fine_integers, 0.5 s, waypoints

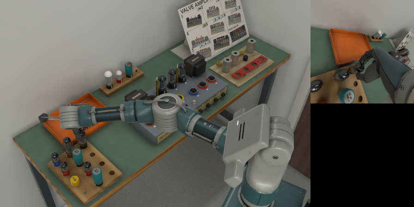R 743 -168 106, 0 0 -100, 46 -89 0, 36, tips 15 20 124, 24 71 125, 6 72 125, -10 41 66, -21 39 59. Base. Camera 33 492 1175, 35 -62 -70, -87 -50 0
74338,-16769,10631,30509,7399,50,3622,1543,2024,12421,2392,7130,12527,613,7160,12507,-1025,4071,6612,-2124,3940,5926,0,0,0

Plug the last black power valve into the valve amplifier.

74332,-16774,10425,30505,7393,67,1680,1535,2229,12419,2417,6727,12560,712,6749,12520,-1031,4069,6573,-2151,3939,5856,22,54,4
